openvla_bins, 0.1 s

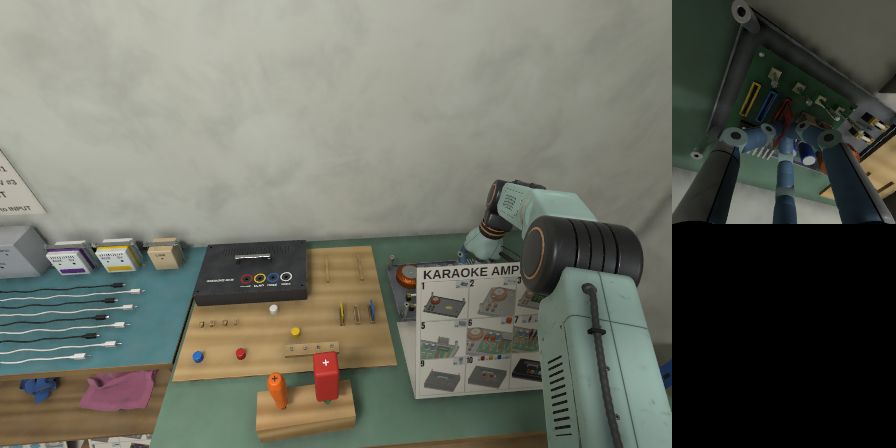R 366 133 895, -8 76 65, -99 0 -11, 0, tips 0 -9 146, 6 5 145, -5 5 145. Base. Camera 762, 0 -75 -66

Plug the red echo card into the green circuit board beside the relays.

128 130 130 130 129 129 31 128 130 126 125 127 125 131 127 125 128 128 128
